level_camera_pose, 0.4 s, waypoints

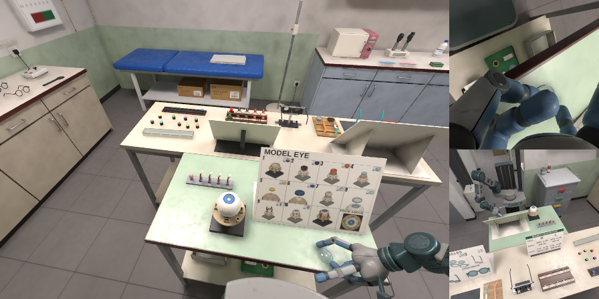R 360 731 181, -58 81 5, -24 -23 94, 43, tips 0 15 139, 126 0 136, 0 77 158, 24 0 99. Base. Camera 733, 0 69 72, 100 0 0
R590683295442581505476477594043t500500500i500500500m500500500r500500500 B500500500

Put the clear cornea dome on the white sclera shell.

R590684295442582506476477594038m500495501
